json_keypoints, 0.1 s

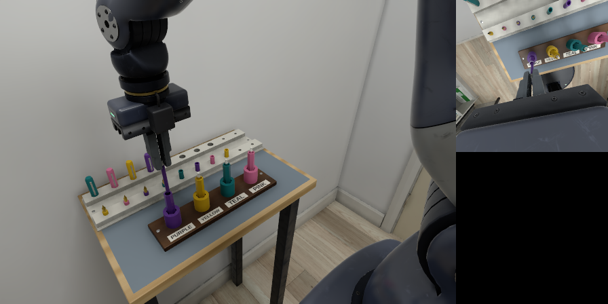R 463 117 151, 0 0 -100, 0 -100 0, 6. Base. Camera 81 258 434, 66 -49 -57, -61 -79 -3
{"arm": {"points": [463.4, 116.9, 271.4, 463.2, 130.6, 151.5, 463.2, 104.2, 151.4]}, "base": [0.0, 0.0, 0.000]}

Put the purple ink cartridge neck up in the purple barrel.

{"arm": {"points": [463.7, 116.1, 264.9, 463.8, 131.0, 145.1, 463.8, 104.7, 144.7]}, "base": [0.1, 0.1, 0.000]}
